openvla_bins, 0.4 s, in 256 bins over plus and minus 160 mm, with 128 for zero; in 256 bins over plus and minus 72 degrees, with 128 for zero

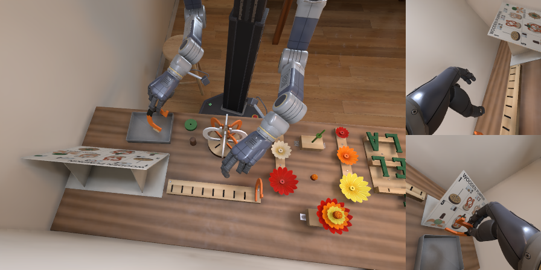R -168 -102 816, -42 55 72, -46 55 -69, 1, tips 14 40 125, 24 55 126, 6 56 125, -10 43 56, -22 41 51. L 105 101 683, -15 72 68, 81 -30 50, 69, tips 15 -5 125, 24 -89 126, 6 -89 126, -10 -40 66, -22 -39 60. Base. Camera 908, -4 -43 -90

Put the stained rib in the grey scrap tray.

75 118 166 103 139 165 0 128 128 128 128 128 128 128 128 128 128 128 128 128 128 128 128 128 128 128 128 128 184 128 128 128 128 128 128 128 128 128 128 128 128 128 128 128 128 128 128
